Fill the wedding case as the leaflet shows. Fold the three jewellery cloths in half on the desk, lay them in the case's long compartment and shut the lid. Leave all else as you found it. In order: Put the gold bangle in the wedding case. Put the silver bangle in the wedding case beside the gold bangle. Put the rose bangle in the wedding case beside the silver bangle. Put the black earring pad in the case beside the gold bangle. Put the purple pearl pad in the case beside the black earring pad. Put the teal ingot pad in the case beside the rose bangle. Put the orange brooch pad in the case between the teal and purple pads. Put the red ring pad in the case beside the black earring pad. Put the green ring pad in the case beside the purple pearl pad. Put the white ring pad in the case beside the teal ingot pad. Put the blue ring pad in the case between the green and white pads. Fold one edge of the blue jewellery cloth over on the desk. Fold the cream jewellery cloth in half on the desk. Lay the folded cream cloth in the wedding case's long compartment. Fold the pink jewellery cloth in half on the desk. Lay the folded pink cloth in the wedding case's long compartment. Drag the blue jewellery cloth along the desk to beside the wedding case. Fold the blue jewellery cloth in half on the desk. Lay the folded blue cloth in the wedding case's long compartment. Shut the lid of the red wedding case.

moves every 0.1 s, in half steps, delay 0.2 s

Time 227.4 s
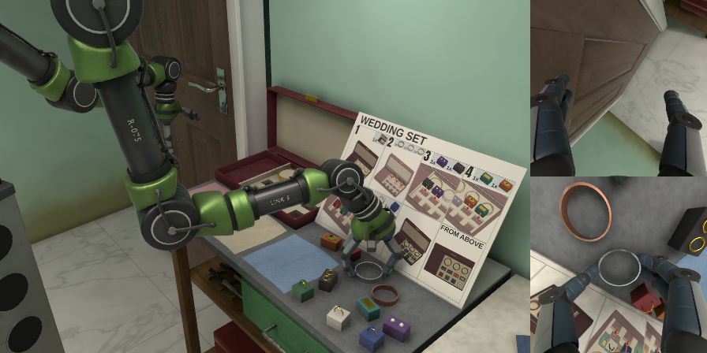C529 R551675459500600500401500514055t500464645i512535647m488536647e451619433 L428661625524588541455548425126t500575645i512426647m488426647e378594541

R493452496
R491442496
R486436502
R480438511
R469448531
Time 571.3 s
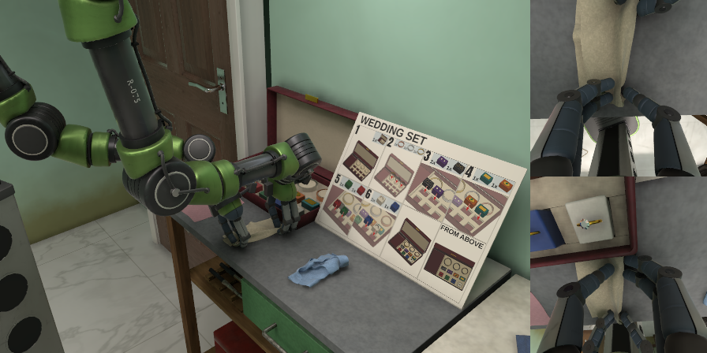C529 R504675505497600499557501418012t500486646i512516647m488513647e450604438 L479674491519597512553500415012t500515646i512486647m488485647e376599490

Rt500505500i500492499m500495500 L501502502t500495500i500506500m500505500
R496502499t500506500i500493499m500494500 L501504502t500495500i500506500m500505500
Rt500506500i500494500m500494500 L500504500t500494500i500506500m500505500
R497502497t500501499i500494499m500494499 Lt500495499i500506499m500503500
Ri500493499 Lt500491496i500508496m500506498
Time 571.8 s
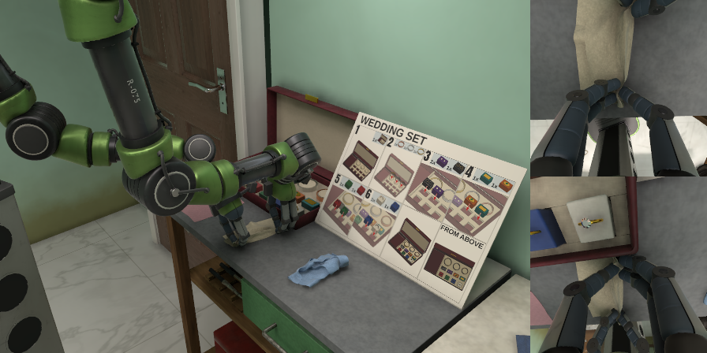C529 R504675505497600499557501418000t500492646i512509647m488506647e449604438 L479675492519597512553500415000t500508646i512494648m488492647e376599490

Rt500506497i500496498m500494497 L500504500t500485493i500513494m500511496
Rt500513495i500493496m500491495 Lt500481490i500516492m500515494
Rt500518492i500489494m500487493 L498502499
Rt500519491i500488494m500485493
Lm500513494
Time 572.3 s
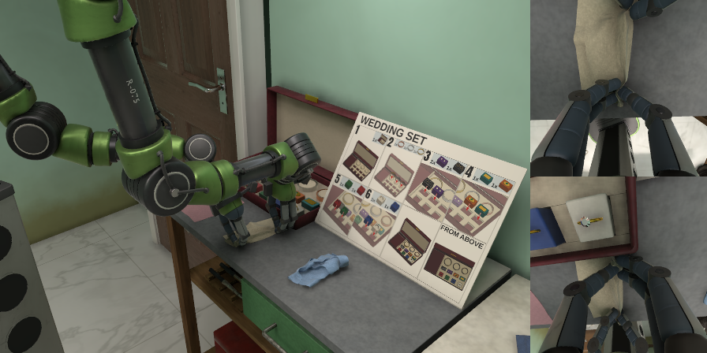C529 R504675505497600499557501418000t500492646i512506647m488505648e449604437 L479674492519597512553501415000t500507647i512495648m488493647e376599490

hold
L498502499
R498498499 L498500499
R498496499498502501500 L496498499
R496488501 L496490501
R495480503498504501500 L494480502t500484492i500515493m500511495
R491468506500506500500 L493470504498502501500t500489495i500511495m500507497
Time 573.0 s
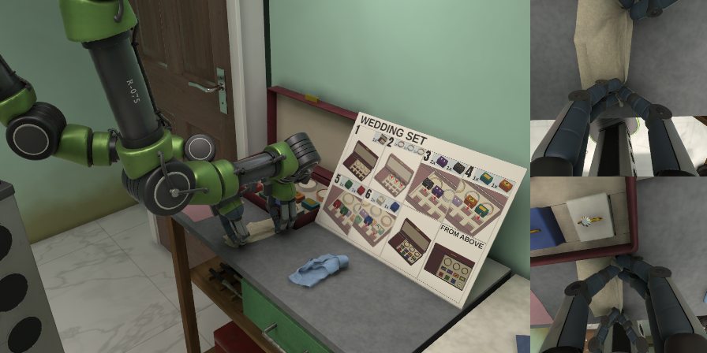C529 R504675505497600499557501418000t500493646i512506647m488505648e449604437 L479674492519597512553500415000t500507646i512495648m488494647e376599490

R488458509498508501500 L489460507t500490496i500510496m500506498
R483452515498508501500 L486454510
R480446520 L483448515
R474446527500500500500 L480448520501496502500m500506497
R470446535501496502500 L476450527501494502500
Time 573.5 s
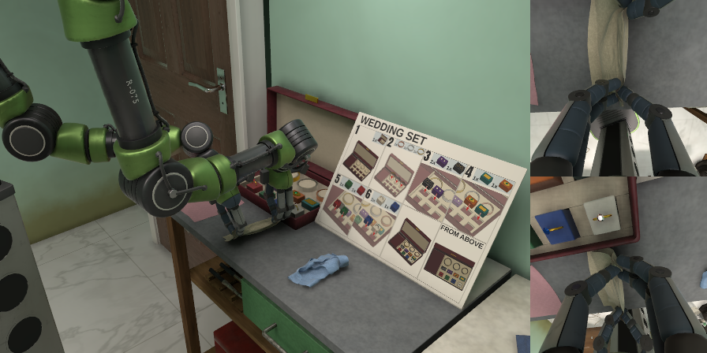C529 R502667507496600497553500415000t500494646i512506647m488505648e448604437 L478667493519598511552500415000t500507647i512495648m488494647e374600490

R467452540501492502500 L471454530500490500500
R465456542500490500500 L470460535500490500500
R462462545500490500500 L468464537502490499500
R461470547 L465472542
R461478549501496498500 L463478547501496498500
